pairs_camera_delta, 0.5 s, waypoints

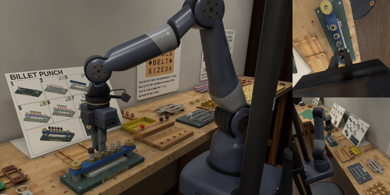R -137 140 712, -3 97 25, 74 19 -65, 18. Base. Camera 413, 3 -97 -26

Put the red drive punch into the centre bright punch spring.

position x=+1 y=-10 z=-1 grip=+10 | base forward=+0 left=+0 turn_left=+0.0
